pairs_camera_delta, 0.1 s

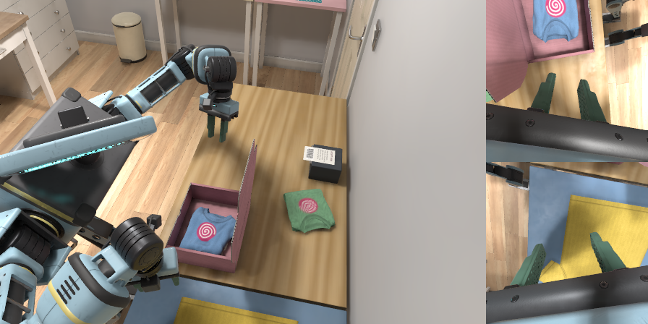R -188 268 824, 0 60 80, 98 -15 11, 66. L -80 -81 1137, -10 85 52, -83 -36 42, 33. Base. Camera 1813, 4 -70 -71

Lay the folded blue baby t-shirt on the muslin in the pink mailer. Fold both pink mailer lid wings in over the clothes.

R: position x=+0 y=+0 z=+0 | L: position x=+7 y=-14 z=+9 rotation rx=-1.5 ry=-5.5 rz=-3.1 | base forward=+0 left=+0 turn_left=+0.0
